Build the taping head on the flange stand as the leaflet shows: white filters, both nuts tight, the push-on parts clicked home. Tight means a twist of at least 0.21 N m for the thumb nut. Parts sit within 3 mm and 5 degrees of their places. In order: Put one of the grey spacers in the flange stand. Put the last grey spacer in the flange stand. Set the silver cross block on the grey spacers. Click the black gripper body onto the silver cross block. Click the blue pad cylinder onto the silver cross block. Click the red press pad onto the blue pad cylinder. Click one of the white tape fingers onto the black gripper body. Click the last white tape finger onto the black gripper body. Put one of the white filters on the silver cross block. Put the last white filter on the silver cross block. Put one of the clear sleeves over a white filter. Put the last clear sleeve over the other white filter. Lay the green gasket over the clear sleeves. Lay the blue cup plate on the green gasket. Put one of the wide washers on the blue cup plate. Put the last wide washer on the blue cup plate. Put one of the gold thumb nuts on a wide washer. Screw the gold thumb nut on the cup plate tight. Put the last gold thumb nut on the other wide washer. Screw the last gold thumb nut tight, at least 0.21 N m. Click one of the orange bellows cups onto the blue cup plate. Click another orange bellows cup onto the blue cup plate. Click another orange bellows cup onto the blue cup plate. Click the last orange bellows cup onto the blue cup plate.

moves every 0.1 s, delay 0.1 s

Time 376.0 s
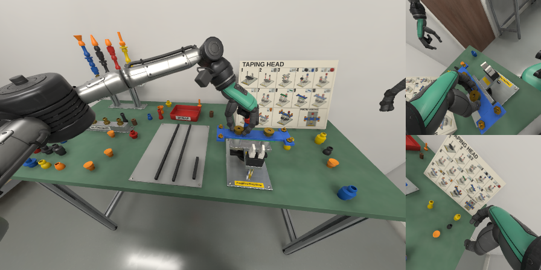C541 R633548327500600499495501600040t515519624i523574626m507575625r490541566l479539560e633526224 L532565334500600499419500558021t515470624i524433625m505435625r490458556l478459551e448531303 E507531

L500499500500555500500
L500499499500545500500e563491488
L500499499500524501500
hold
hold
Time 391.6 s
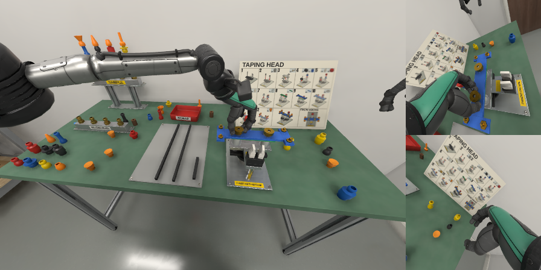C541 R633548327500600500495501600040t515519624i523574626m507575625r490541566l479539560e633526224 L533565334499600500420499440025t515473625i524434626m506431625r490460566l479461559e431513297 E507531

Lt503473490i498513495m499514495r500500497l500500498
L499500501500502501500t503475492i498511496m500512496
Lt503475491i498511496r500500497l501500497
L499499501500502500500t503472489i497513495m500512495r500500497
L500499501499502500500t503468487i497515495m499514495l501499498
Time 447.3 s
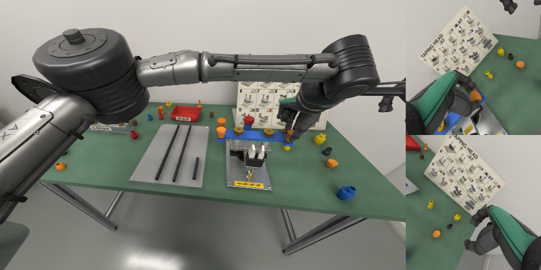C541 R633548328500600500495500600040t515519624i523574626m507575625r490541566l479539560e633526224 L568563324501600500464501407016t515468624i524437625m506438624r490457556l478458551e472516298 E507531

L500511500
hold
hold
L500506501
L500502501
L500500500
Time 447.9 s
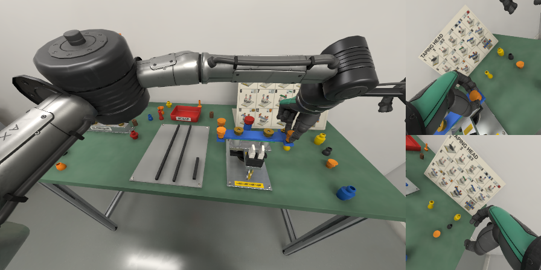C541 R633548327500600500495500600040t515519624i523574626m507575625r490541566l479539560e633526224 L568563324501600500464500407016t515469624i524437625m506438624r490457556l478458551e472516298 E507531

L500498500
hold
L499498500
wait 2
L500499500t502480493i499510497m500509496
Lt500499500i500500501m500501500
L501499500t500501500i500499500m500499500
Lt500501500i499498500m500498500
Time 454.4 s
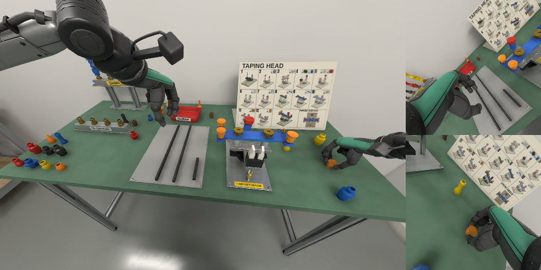C541 R618597326500600500485500599016t514531624i523563625m506562624r491540559l479539553e634536220 L481549328500600500471500404034t515478624i523429626m506428626r490460566l479461560e395521276 E507531

R497475501500498500500
R489463502500496500500m500496499r500501498l500501499
R480455504500495500500
R470455506500494500500
R462459508500494500500t502509497r499501499l500501499
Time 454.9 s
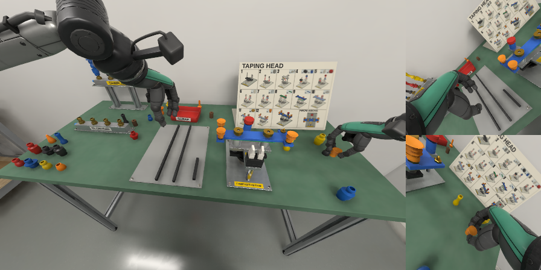C541 R610579327500600500478500598015t514532624i523563625m506562625r491540557l479540552e634533221 L481549328500600500471500404034t515478624i523429626m506429626r490460566l479461560e395521276 E507531

R458463509500494500500
R455466509500493500500
R453468509500493500500r500502499l500501500
R452471509499494500500
R452475510500494500500
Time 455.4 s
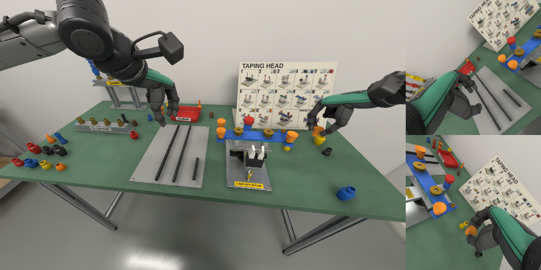C541 R587561332500600500467500594015t515532624i523563625m506562625r490542556l478541551e631524234 L481549328500600500471500404034t515478624i523429626m506429626r490460566l479461560e395521276 E507531

R454479510500494500500
R463488507500495501500e489483521
R474496505500497501500e493490513
R487500502e496496507
hold
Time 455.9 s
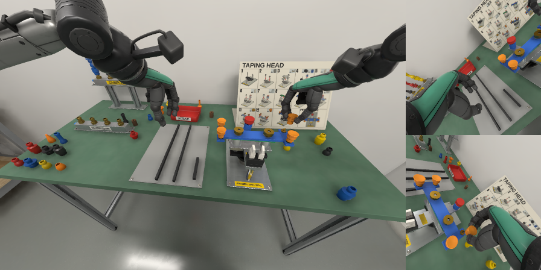C541 R570555335500600500460500592015t515532624i523563625m506562625r490543556l478541551e627517243 L481548328500600500471500404034t515478624i523429626m506428626r490460566l479461560e395521276 E507531

hold
hold
R500500500
R500502500
R500504501
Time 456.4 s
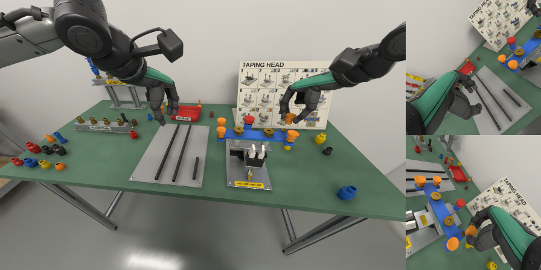C541 R570556335500600500460500592017t515531624i523564625m506562625r490543556l478541551e626517243 L481548327500600500471500404034t515478624i523429626m506428626r490460566l479461560e395521276 E507531

R500506501
R500506501
R500505500t500510497
R500505500
R500505500
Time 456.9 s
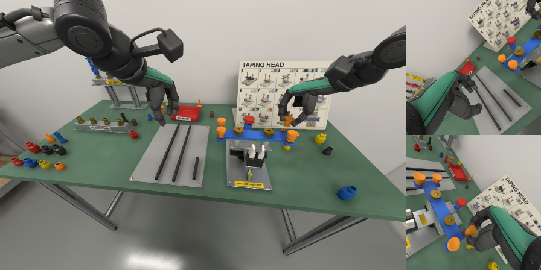C541 R570559336500600500460500592018t515530624i523564625m506562625r490543556l478541551e627518243 L481548327500600500471500404034t515478624i523429626m506429626r490460566l479461560e395521276 E507531

R500505500
R500505500
R500505500
R500505499
R500506499
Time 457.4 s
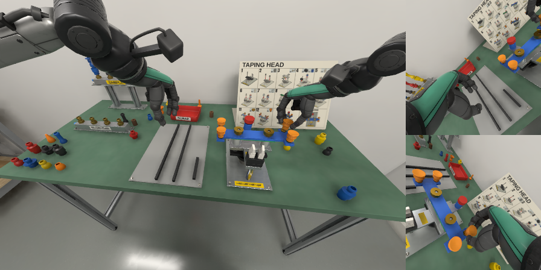C541 R570561336500600500460500592018t515530624i523564625m506563625r490543556l478541551e627519243 L481548327500600500471500404034t515478624i523429626m506428626r490460566l479461560e395521276 E507531

R500507499
R500505500
R501499500
R501499500
hold
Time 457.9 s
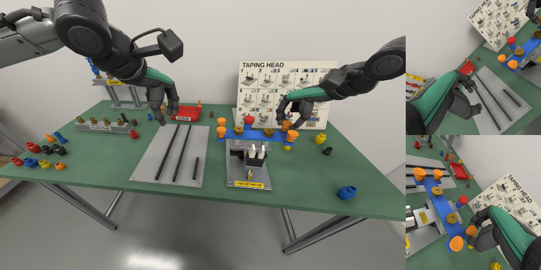C541 R570562336500600500460500592018t515530624i523564625m506563625r490543556l478541551e627519243 L481548327500600500471500404034t515478624i523429626m506428626r490460566l479461560e395521276 E507531

hold
hold
hold
Rt501514496i499493498m500493497
R500501500t503526490i498487496m499487494r500500501
R500502500t505537483i497481493m499482491
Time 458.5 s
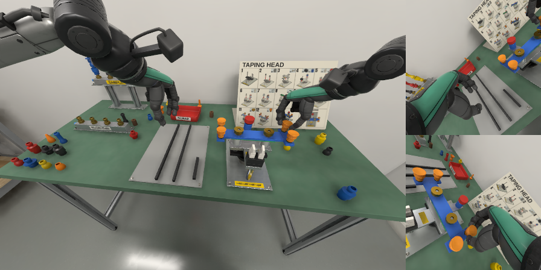C541 R570562336500600500460500592017t515530624i524564625m506562625r490543556l478541551e627519244 L481548327500600500471500404034t515478624i523429626m506428626r490460566l479461560e395521276 E507531

R500503500t504534485i498482494m499483492
R500503500t503528489i498485495m500487494r500501499
R500504500t503531486i498484494m500486493
Rt505535484i496482494m499484492
Rt505537482i497481493m499483491
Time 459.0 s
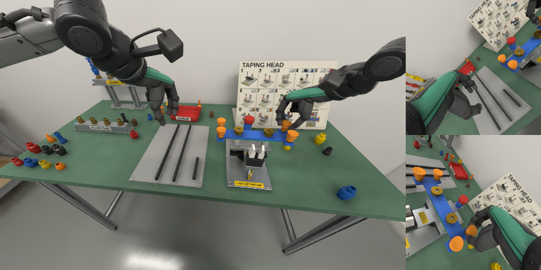C541 R569563336500600500460500592016t514531624i524563625m506561624r490543556l478541551e627520244 L481548327500600500471500404034t515478624i523429626m506429626r490460566l479461560e395521276 E507531

hold
R501504500t506536483
Ri495482493
hold
hold
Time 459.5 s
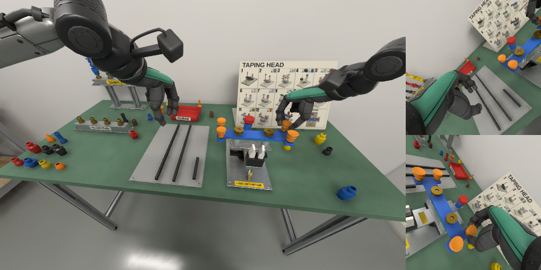C541 R570563336500600500460500592016t514531624i524563625m507562624r490543556l478541551e627520244 L481548327500600500471500404034t515478624i523429626m506429626r490460566l479461560e396521276 E507531

R500505499
R501506500
R501507500
R501509500
R501510500
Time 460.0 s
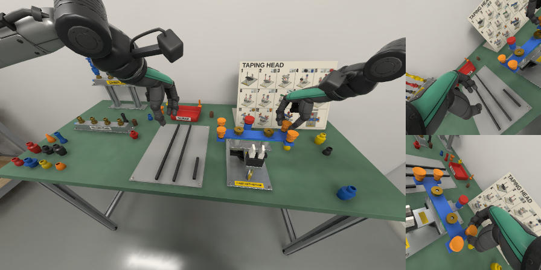C541 R570563336500600501460499592016t514531624i524563625m507561624r490543556l478541551e627520244 L481548328500600500471500404034t515478624i523429626m506428626r490460566l479461560e396521277 E507531

R501511500
Rt507537483i497481493m498483492
hold
R501510500t506537482
hold
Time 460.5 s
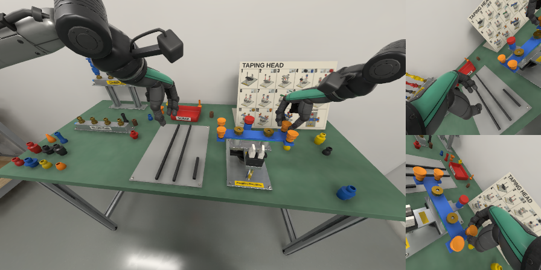C541 R570563336500600501460499592015t513532623i524563625m505561624r490544556l478541551e627520244 L481548328500600500471500404034t515478624i523429626m506428626r490460566l479461560e396521277 E507531

hold
R501507500
R501503500
R501501501
R501499501
R501499500
hold
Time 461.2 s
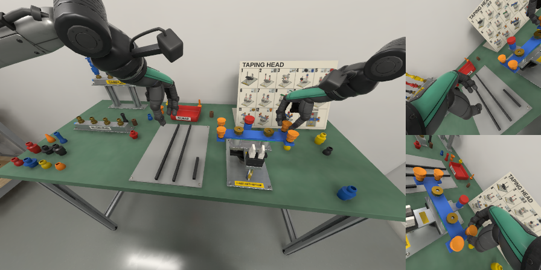C541 R569563335500600500460500592015t513532623i524563625m504561624r490544556l478541551e627520243 L481548327500600500471500404034t515478624i523429626m506429626r490460566l479461560e395521276 E507531

hold
R501498500
R501497500
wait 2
R500498500t502519493i498490496m501491496
R499499500t499500500i500499500m500499500
Rt500499500i500501500m500501500
Rt500499500i500502500m499502500
Rt500499500i500502500
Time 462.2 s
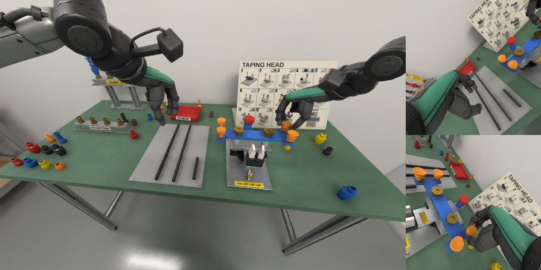C541 R569563336500600500460500592021t513528624i524566625m504563625r490544556l478541551e627520244 L481548327500600500471500404034t515478624i523429626m506428626r490460566l479461560e395521276 E507531

Rt500498500i500503500m500502500
Rt501492500i500507500m501508500r500498503l500499502
Rt502493500i499506500r500499503l501498505
Rt502496500i499503500m501506500r500498506l500499504
Rm501502500r500499504
R500498500l500500502
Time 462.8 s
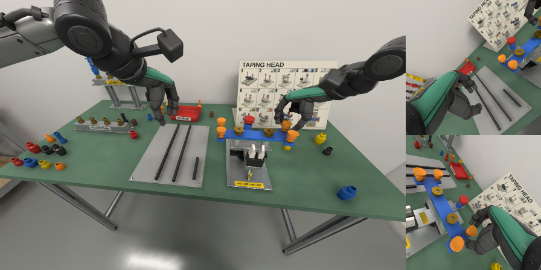C541 R569562336500600500460500592034t515522624i524571625m506571625r490541562l478540556e627520244 L481548327500600500471500404034t515478624i523429626m506428626r490460566l479461560e395521276 E507531

R500489500r500500502
R501479498500501500500r500500502
R507473486500504500500l500500502
R514472473500508500500r500500502
R519477463500510500500
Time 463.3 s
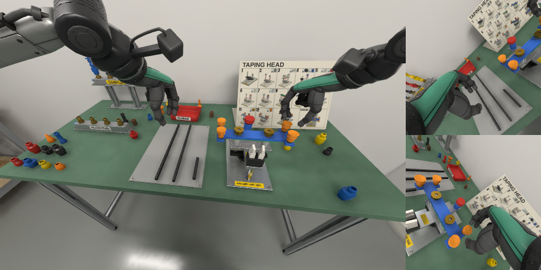C541 R573551328500600500467500595034t515522624i523571625m506571625r490541565l478540558e629519238 L481548327500600500471500404034t515478624i523429626m506428626r490460566l479461560e395521276 E507531

R522482457500511500500l501500501
R524488454500511500500r500499501
R524491454499511500500
R522495456499511499500l500499501
R521498459499510499500
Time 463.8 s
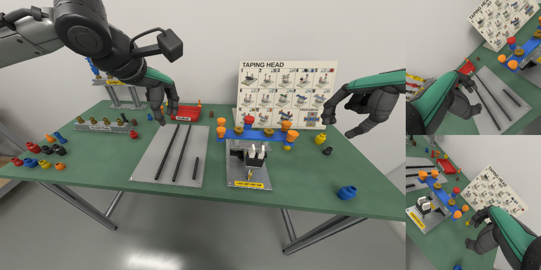C541 R584546307500600501485499599034t515522624i523571625m506571625r490540566l479539559e634530218 L481548327500600500471500404034t515478624i523429626m506428626r490460566l479461560e395521276 E507531

R516503469499508500500
R510507479499506500500
R505506490
hold
hold
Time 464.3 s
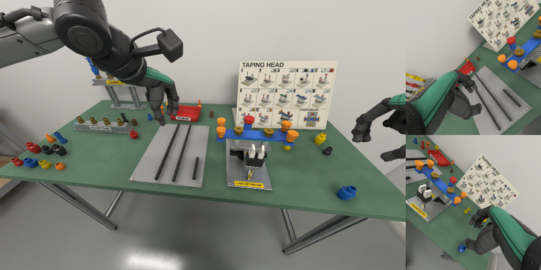C541 R589548298500600501494499600034t515522624i523571625m506571625r490540566l479539560e633538209 L481548327500600500471500404034t515478624i523429626m506428626r490460566l479461560e395521276 E507531

hold
hold
hold
hold
hold
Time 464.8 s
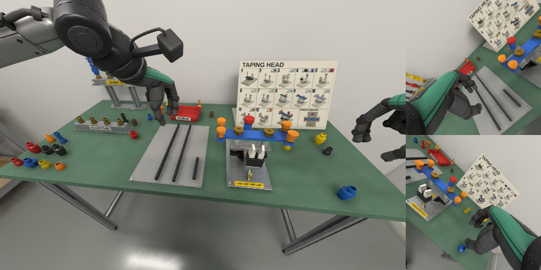C541 R589548298500600500494500600034t515522624i523571625m506571625r490540566l479539560e633537210 L481548327500600500471500404034t515478624i523429626m506428626r490460566l479461560e395521276 E507531

hold
hold
hold
hold
hold
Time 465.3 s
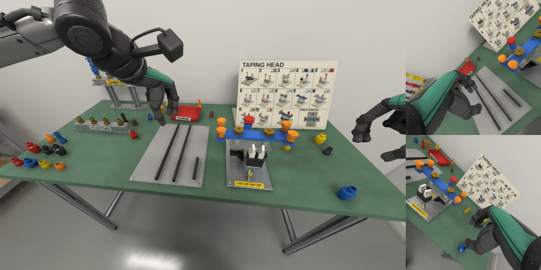C541 R589548298500600500494500600034t515522624i523571625m506571625r490540566l479539560e633537210 L481548327500600500471500404034t515478624i523429626m506429626r490460566l479461560e395521276 E507531

done
